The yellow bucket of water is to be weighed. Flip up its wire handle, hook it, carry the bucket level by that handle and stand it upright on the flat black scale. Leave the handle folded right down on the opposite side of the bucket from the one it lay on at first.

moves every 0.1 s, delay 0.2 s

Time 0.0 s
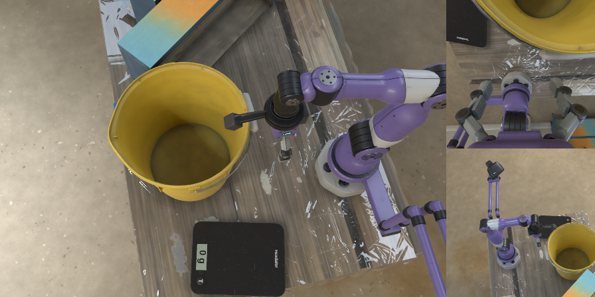C570 R523702327500600500477500597082

hold
R500499501500502501500
R500499502500504502500
R501497503500508504500
R502495505499513506500
R503494507499518509500
R503494509498523511480
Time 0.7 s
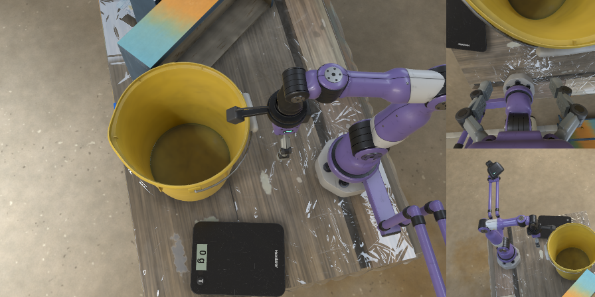C570 R523701328495600500487500599082

R502493510497527513500
R501494511495529514500
R500495511494529515500
R499497511493529515500
R496498510491528515500
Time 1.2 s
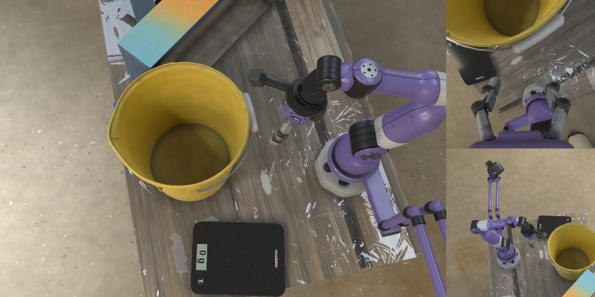C570 R524698332474597501529507595062

R494499509490527515500
R492501509489526515500
R491502509488525516500
R490501508487524516500
R490501507486522516500
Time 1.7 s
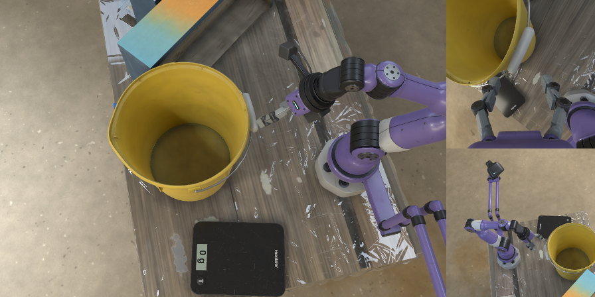C570 R522697338449586506568536564062

R491502506487519514500
R493502505489515511500
R495501504492510508500
R497500502495506505500
R499500501498503503500
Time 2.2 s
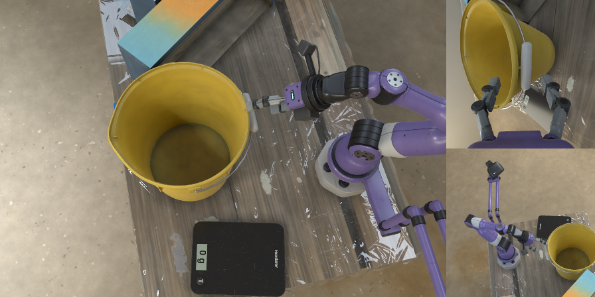C570 R516698341430570511571567521062

hold
R500500500
hold
hold
R495504501
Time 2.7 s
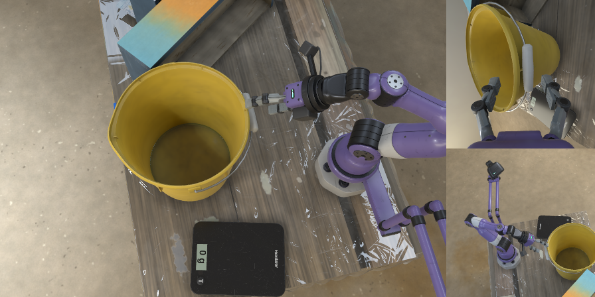C570 R516698342427568512569571516062

R489510502
R485513503
R483514503
R484510502
R487503501
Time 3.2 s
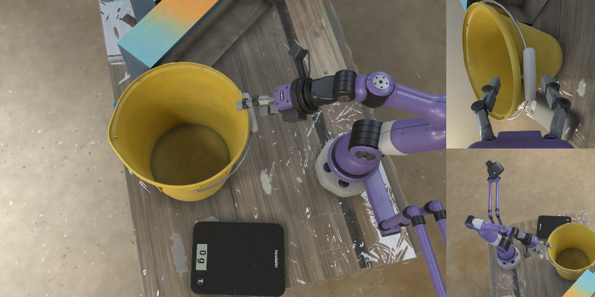C570 R510702343428568511569571516062

R492495501
R495487500
R498480499
R501477498500500500488
R498477499
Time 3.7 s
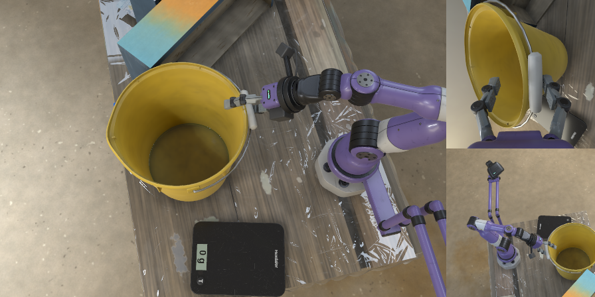C570 R505701343428568512569570516062

R492479499500500500470
R490479499499500501500
R492477499499500503460
R492476498498499506465
R489478497496497508500
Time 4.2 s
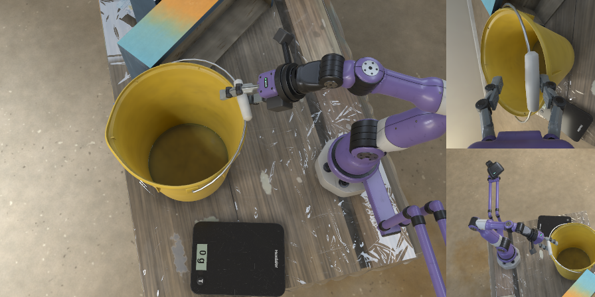C570 R503689343428568511569570516055

R485479496494496511500
R481480495493495514500
R475481494493494516500
R471483493493494517500
R469486493493493517500
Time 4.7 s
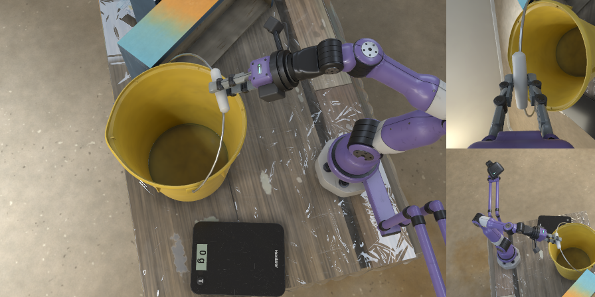C570 R496677341417556502555582513020

R468490493493493517500
R471494494494494517500
R477497495496494515493
R485498497497496510500
R493497499
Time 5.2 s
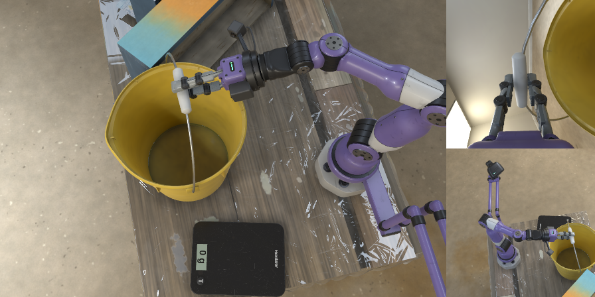C570 R478670336404524484523597505020

R497494500
R499489500500500501490
R500485500
R501482500
R501485500
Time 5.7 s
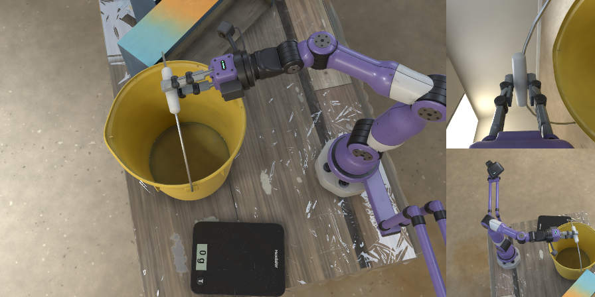C570 R475667336404519481518598504019

R500489500
R500494500
R500497500
R500498500500500501500
hold
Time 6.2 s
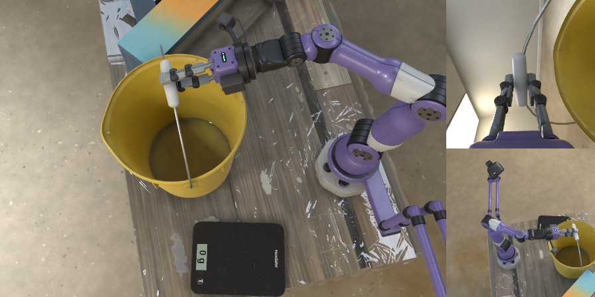C570 R475662336404518481518598504019

hold
R502498497500499501500
R504496494
R507495490499498501500
R509494485500496501500
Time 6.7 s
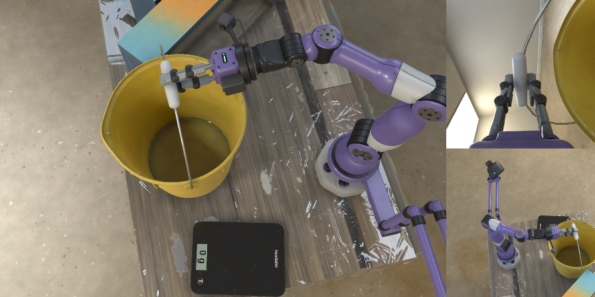C570 R475662335404518480517598504019

R512494480500495500500
R515495477500494500500
R518496473500493501500
R520498468500492501500
R523499463500491501500
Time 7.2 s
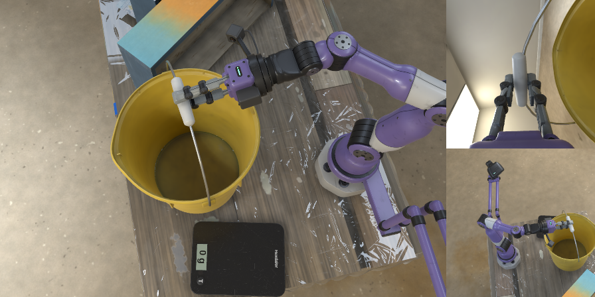C570 R482659325406518472517598505019

R525498459500490501500
R527498458500490500500
R527498457500490500500
R525499458500490501500
R523500462500490501500
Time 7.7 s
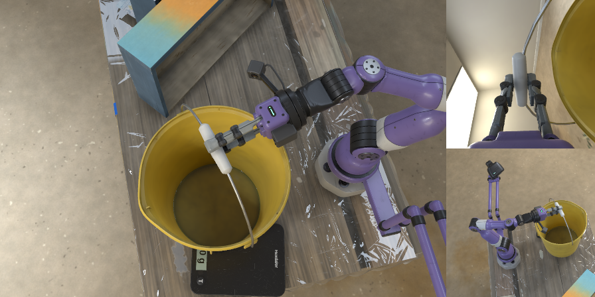C570 R495659306411518458516598508019

R521500467500491500500
R519502471500493500500
R516504475499494501500
R514504479499494501500
R511505484499496500500
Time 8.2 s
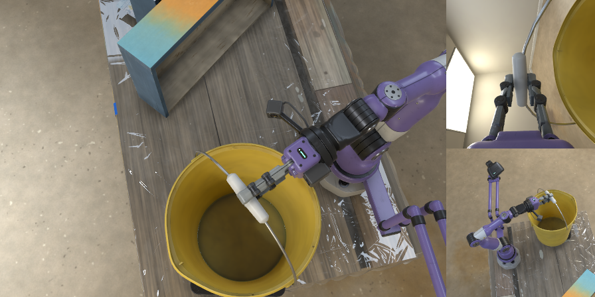C570 R508660285419518444514598511019

R507505489500497500500
R504505493
R502505497
R501505499500500500510
R500503500
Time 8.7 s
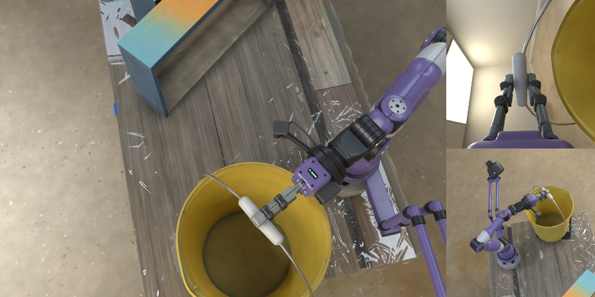C570 R512664279423518439513598512019

R500502500
hold
hold
hold
R500501500500500500490
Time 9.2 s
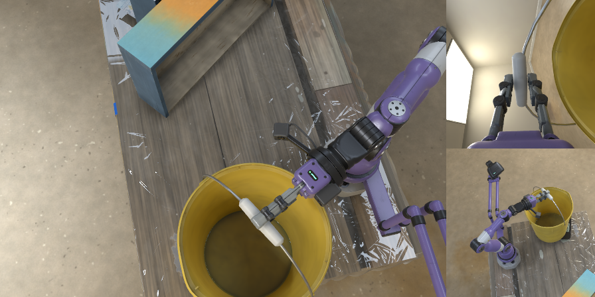C570 R512665279423517439513598511028

hold
R500500500
hold
hold
hold
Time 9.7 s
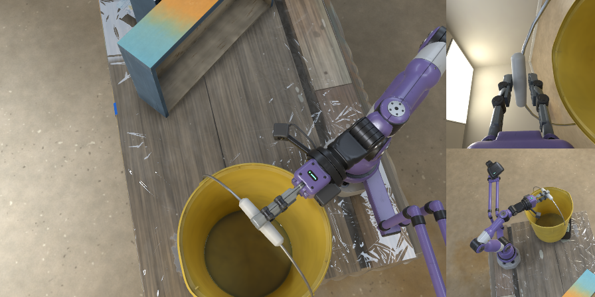C570 R512665279423517439513599511020

hold
hold
R496500497501500498500
R491500493503500496500
R487501489505499494500
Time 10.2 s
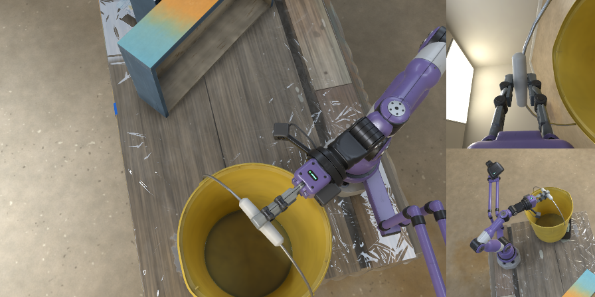C570 R512665278423517439513598511020

R483503486506499492497
R479506483507500491508
R476509481508500490500
R475514480508499489500
R476517480509499489500
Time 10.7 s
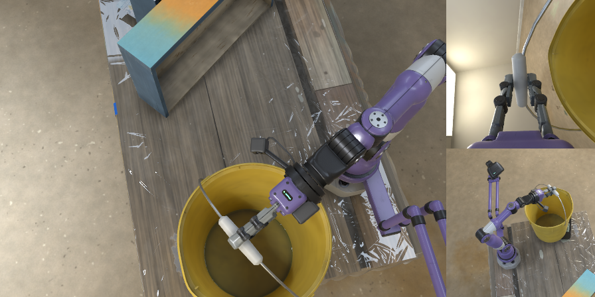C570 R503667271427536442527593523020

R477521482509499489500
R479524483509500489500
R482525485508500489500
R486525487507499489500
R489524490507499491500
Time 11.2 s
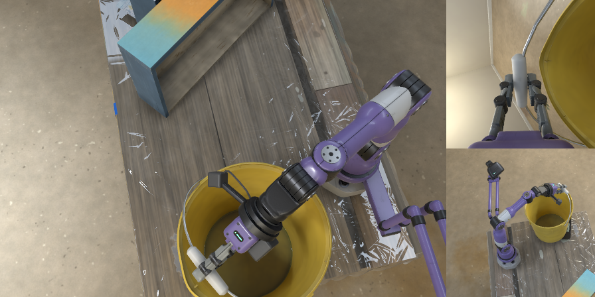C570 R490678260438561450546580539020

R491521493506500493510
R493517495504500495507
R495512496502500497500
R497506497
hold
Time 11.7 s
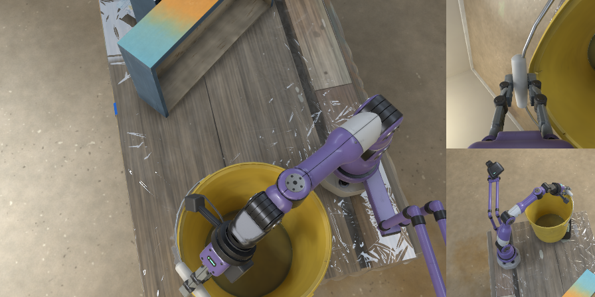C570 R485689256449574456557567548023

hold
hold
hold
hold
R503500502
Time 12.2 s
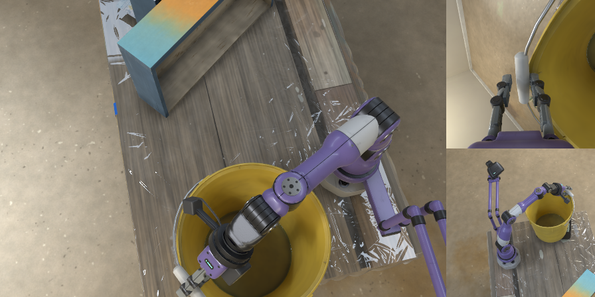C570 R484690255449574457557567548027

R506500505
R508499507
R509500508
R510500508
R512497509500500500523
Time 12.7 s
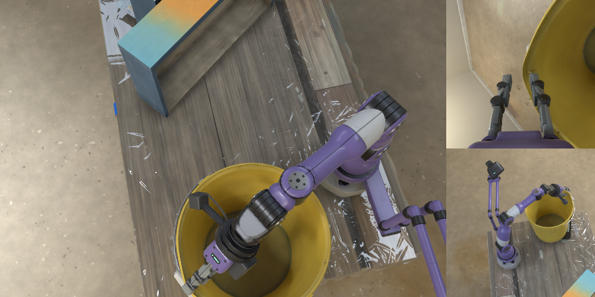C570 R487690258449574456557567547027

R514492511
R515486513499500501540
R516478514498500503540
R516473513497500504540
R515473511496500505521
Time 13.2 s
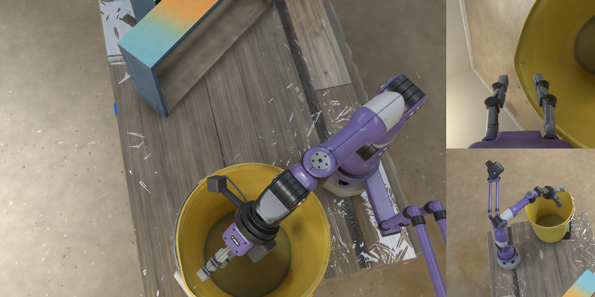C570 R494686263448573456556568547039

R512476510496500505500
R508482507497500503500
R504489503498500502500
R501495501
hold
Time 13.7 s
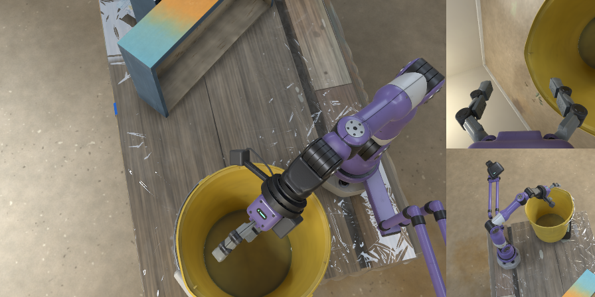C570 R501672269442565451550576541082

R500499500
hold
hold
hold
hold
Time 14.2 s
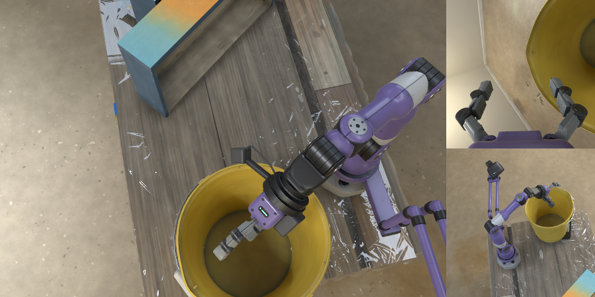C570 R501671269442564450549577541082

hold
hold
hold
hold
hold
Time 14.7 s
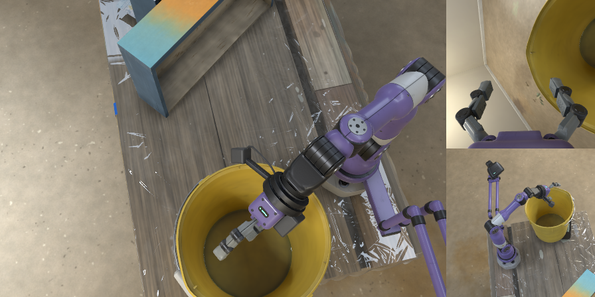C570 R501671269442564450549577541082

hold
hold
hold
hold
hold
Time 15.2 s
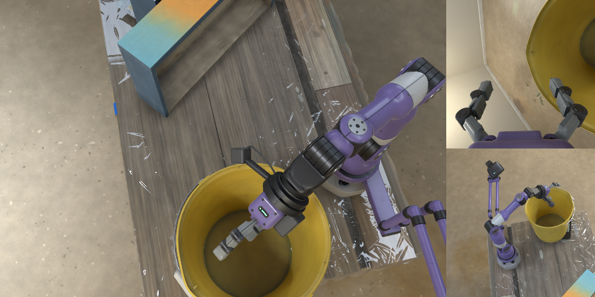C570 R501671269442564450549577541082

done
